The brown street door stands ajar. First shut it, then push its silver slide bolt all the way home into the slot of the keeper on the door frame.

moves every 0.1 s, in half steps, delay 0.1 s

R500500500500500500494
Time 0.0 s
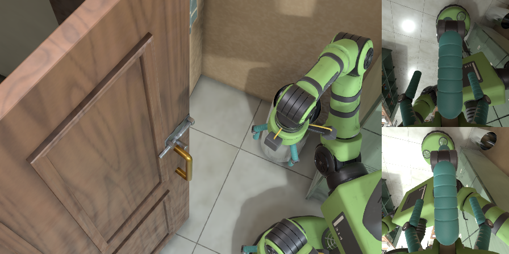C570 R550849371500600500465500594102e589827417 L544860306500600500465500594102e593825261

R488508503501500502500
R470518505506500506462e472510511
R443538511509500511500e445520519
R415556512514500517460e432524520
R393572514518500524460
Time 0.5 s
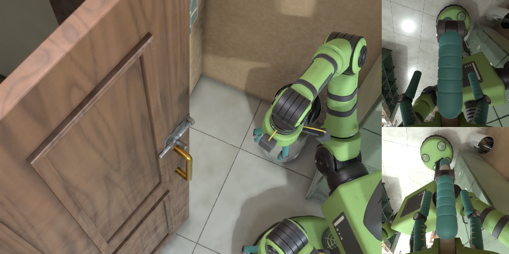C570 R543854373495600504465494593048e583830420 L544860306500600500465500594102e593825261

R381582515523500528460
R378586514524500530471
R380586513525498531500
R378584514526498533500
R376582518528498536500e449512490
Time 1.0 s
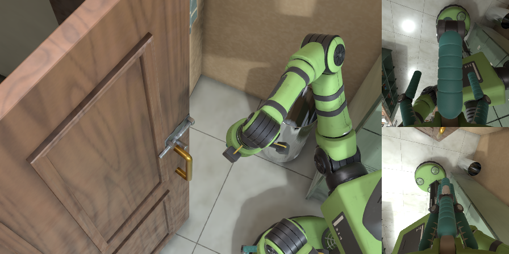C570 R519871376476595520468472591002e572832419 L544860306500600500465500594102e593825261

R378578524529500538500e442518492
R380570528530498540500
R390556533530498540500e450520492
R402540537529498538500e454524499
R422526538522500534500
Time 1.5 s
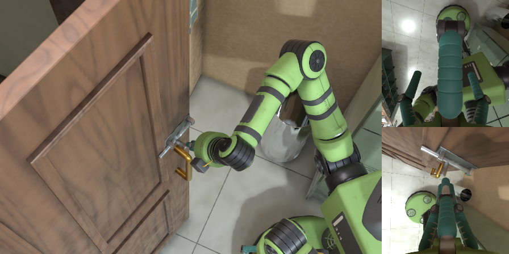C570 R497883381455581537477449583002e563834417 L544860306500600500465500594102e593825261

R438512537513502527500
R450504537502504522500
R456500538496504519500
R451500541490506521500
R442500550488508522500
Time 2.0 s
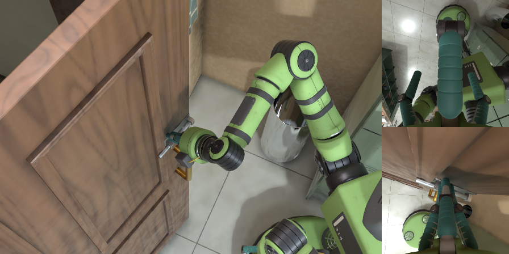C570 R485886388442569542489442581002e559840421 L544860306500600500465500594102e593825261

R430500557485510524500
R423502562483510525500
R422502560482510528500
R427502557483508525500
R432500549483508525500e487542525
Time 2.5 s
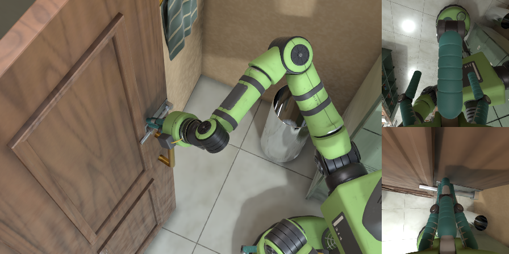C570 R470886400433563539504451587002e558848427 L544860306500600500465500594102e593825261

R436498544485508524500e487538520
R437500538486508523500e485534514
R438500537487508520500
R442502535487506520500
R445500533489506519500
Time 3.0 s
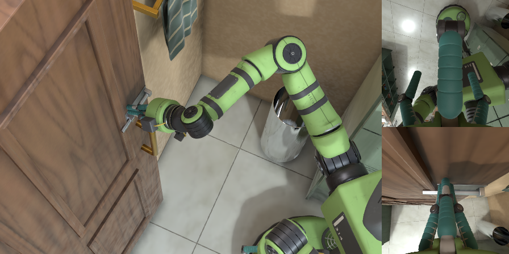C570 R458886408426556537516461591002e555854430 L544860306500600500465500594102e593825261

R449500531488506518500
R452500526489506516500
R456500524491504513500
R460500519494502509500
R463498517
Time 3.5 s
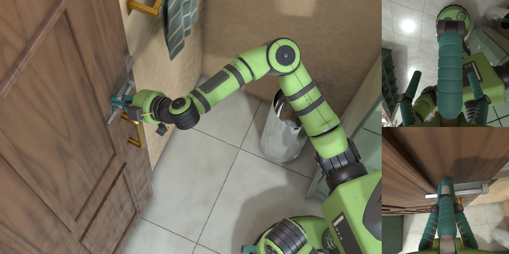C570 R448886413422551536523470593002e552856429 L544860306500600500465500594102e593825261

R466498514
R471498514
R475500514
R479500511
R482500509
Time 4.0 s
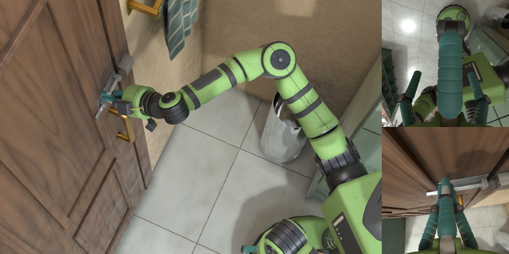C570 R442886416421550535523471593002e550856427 L544860306500600500465500594102e593825261

R485500507
hold
hold
hold
R499502498
R509506487
